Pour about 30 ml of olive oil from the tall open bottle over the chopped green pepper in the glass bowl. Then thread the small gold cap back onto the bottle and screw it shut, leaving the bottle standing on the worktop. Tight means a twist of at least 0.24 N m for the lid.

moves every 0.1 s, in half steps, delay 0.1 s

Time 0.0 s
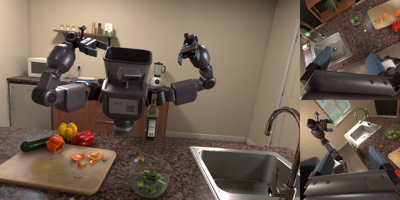C513 R433505542595521477470538413094e369568511 L555506550486565425418534545094e607541621

hold
R499492504e477490513 L499492504e497492515
R498476513497500501500e444472542 L499476512497500501500e493472536
R497456519496500499500e424456567 L497456519496500499500e490450551
R498444518496500499500e428448577 L498444521e492438545
R499444504e437448573 L500444507e493436524
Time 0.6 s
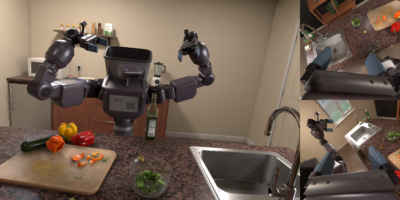C513 R433497545595521476470536412094e359562519 L555499554486563424418536544094e605535627

R501458491e455458561 L501458491e499444512
R501464488e462464557 L499464487e502450508
R500462493e464462558 L500462493e503450507
R498468492503500499500e462464561 L500466493502500501500e502450508
R498486484e462474557 L500482486e501458510
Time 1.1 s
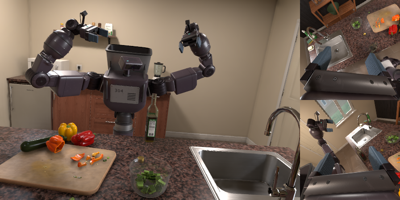C513 R433485545595521477471536411094e346550536 L555487553486563424418536544094e605520632

R499500480504502501500e470486538 L500500481503500499500e500478507
R501504488e486494514
R501500498500500500500e496498502
hold
hold
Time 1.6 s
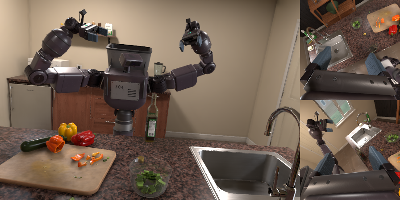C513 R433485541595522477470539413094e340546544 L555487549486565425418535545094e605514633

L496508502501502503500
L495522497502506504500
L491538496504510505500
L482554498504516508500
L476574496504520512500
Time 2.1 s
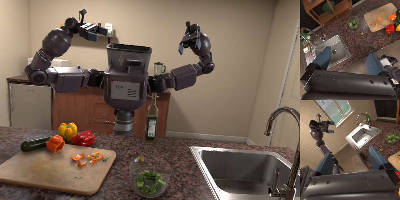C513 R433485542595522477470538413094e340546544 L553493549480566427419531550094e604514637

L474590492506524513500
L472600491507528514500
L469602492506530516500e503520521
L470602495506528516500e505520511
L470602495507528514500
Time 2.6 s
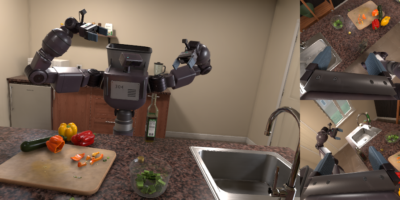C513 R433485542595522477470538413094e340546544 L546518547455564438431519570094e603518648

L470602495506528516500
L471600493502528518500
L473600494500526522500
L473598494499526523500
L473598494498526525500
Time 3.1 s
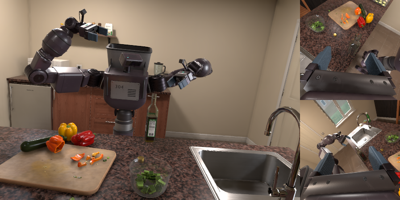C513 R433485542595522477470538413094e340546544 L538546545431556454448507585094e605521646

L473598494495524526500
L476598493494524527500
L477596495494524527500
L478594493494524527500
L479590496495522526500
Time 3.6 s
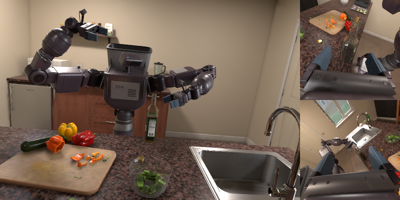C513 R433485542595522477470538413094e340546544 L531573543411534470468500595094e610526631

L482578495496518521500
L486560496495514518500
L492542497497510512500
L496526499498506506500
L497512501
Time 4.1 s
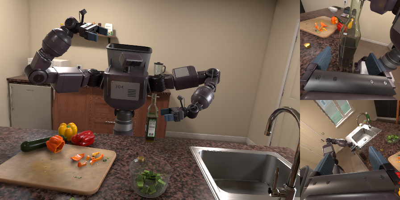C513 R433485542595522477470538413094e340546544 L528590541403518482482500598094e611531609

hold
L500500500500500500500
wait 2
L492502497
L482504495
L465510491e494502465
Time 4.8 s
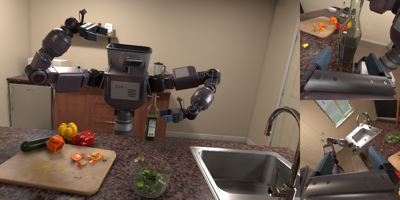C513 R433485542595521477470538412094e340546544 L526591541403517483483500598094e611532607

L453514488e489506447
L445516485e488510442
L444516487
L453512488
L465508491
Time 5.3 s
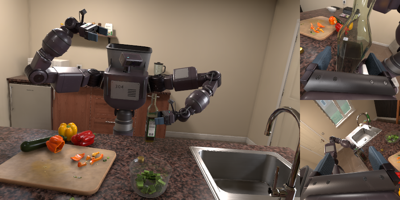C513 R433485542595522477470538412094e340546544 L514595538403517483483500598094e608534594

L479504496
L488502499
hold
L498500499500498500500
L500500500
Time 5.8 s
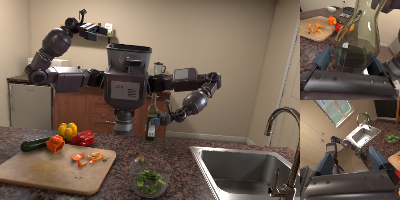C513 R433485542595521477470538413094e340546544 L509596536403517483483500598094e607536589

L502500501500500500460
L500500500500500500460
L500500500500500500460
L500500500
L500500500500500500460
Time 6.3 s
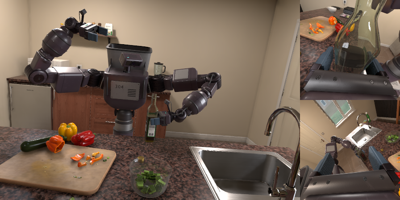C513 R433485542595521477470538413094e340546544 L509596537403517482482500598077e607537589

L500500500500500500460
L500500500500500500490
L500500500500500500490
L500500500500500500490
hold
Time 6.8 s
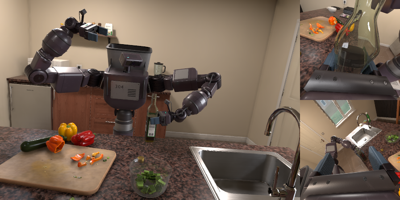C513 R433485542595521477470538413094e340546544 L509596537403517482482500598062e607537589

hold
hold
hold
L500494500
L500488500
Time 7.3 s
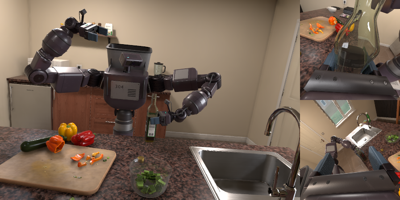C513 R433485542595521477470538413094e340546544 L509596537403517482482501598062e607537589

L500476500
L498466499
L499460494502500501500
L499462490506502502500
L499466480511502502500
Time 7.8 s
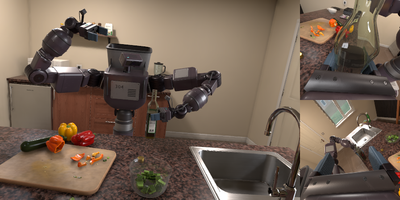C513 R433485542595521477470538412094e340546544 L509589536403517483482499598062e608534592

Re501500498 L499468473516502501500e488480485
L497472465519502500500e485480476
L495480456522502503500e483484465
L495492449527502503500
L495502442532504502500
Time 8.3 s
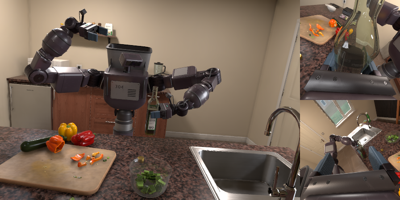C513 R433485542595521477470538412094e340546544 L508582526402518488485481597062e605529587

L495508435535504502500
L494514433537502503500
L494516433537502503500e457506431
L495516432538504504500e453506430
L493514431537504503500e452508435
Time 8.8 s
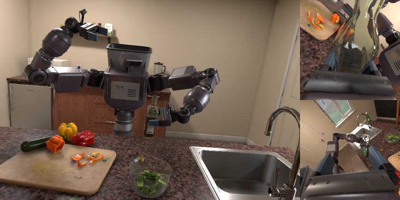C513 R433485542595522477470538413094e340546544 L507586509401517498489449586062e596529570

L495516432537502503500e451516436
L495514432537502503500e450518441
L495514432538504504500e448524441
L493514435538504504500e445526445
L493514438537502503500e446530447
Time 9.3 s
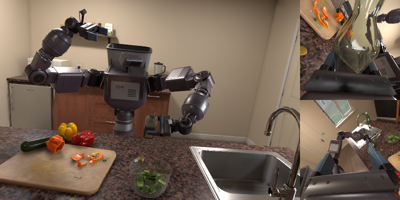C513 R433485542595522477470538413094e340546544 L506590490401512507495423563062e582533553

L495510446534502503500
L497508455532502502500
L497506462532500502500
L497504469531500501500
L497502479528500502500
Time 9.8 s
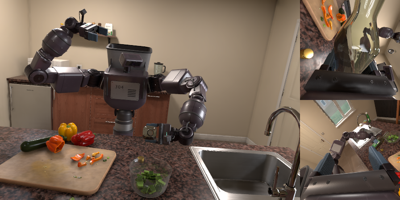C513 R433485542595522477470538413094e340546544 L505593478401507512498408539062e570541542

L499500487523500501500
L499498497521500502500
L499496502516500501500
L499496502514500500500e493496496
L499496502512500501500
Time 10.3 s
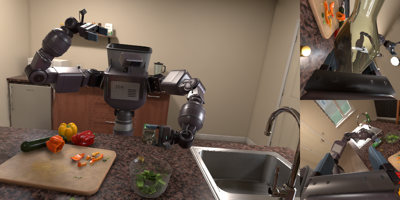C513 R433485542595522477470538413094e340546544 L505593475401503514500402519062e567544539

L499496502507500500500
L501498503504500501500
hold
hold
hold
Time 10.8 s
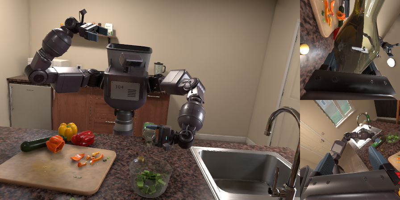C513 R433485542595522477470538413094e340546544 L505593475401502514500401514062e566544539

hold
hold
hold
hold
hold
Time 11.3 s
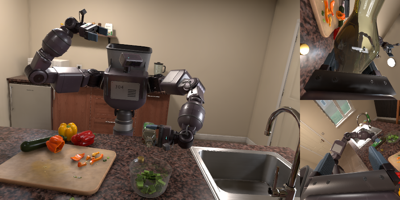C513 R433485542595522477470538413094e340546544 L505593475401502514500401515062e566544539

hold
hold
hold
hold
hold
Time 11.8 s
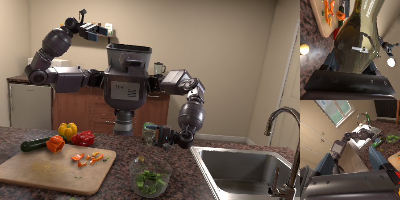C513 R433485542595522477470538413094e340546544 L505593475401502514500401515062e566544539

hold
hold
hold
hold
hold
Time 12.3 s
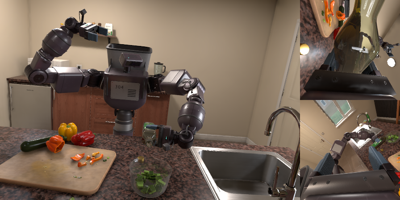C513 R433485542595522477470538413094e340546544 L505593475401502514500401515062e566544539

L499496502504500501500
hold
L502496501504500501500
L502496501507500500500
L500496500507500500500
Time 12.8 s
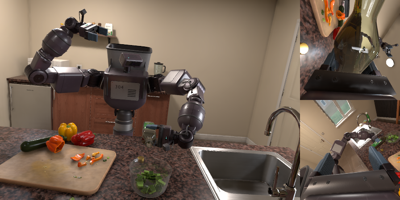C513 R433485542595522477470538413094e340546544 L505593475401502514500401512062e566544539

L499494502506500502500
L499494502504500501500
L500492500506500499500
L500492500504500501500
L500492500504500501500
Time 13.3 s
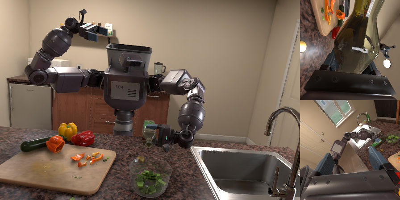C513 R433485542595522477470538413094e340546544 L505592475401501514500400508062e566543539

hold
hold
L499498502
hold
hold
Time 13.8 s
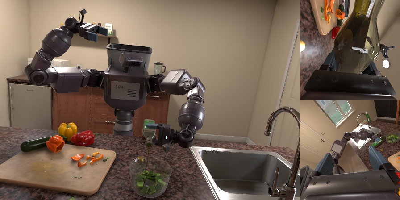C513 R433485542595522477470538413094e340546544 L505592475401501514500400507062e566543539

hold
L499496502
hold
hold
hold
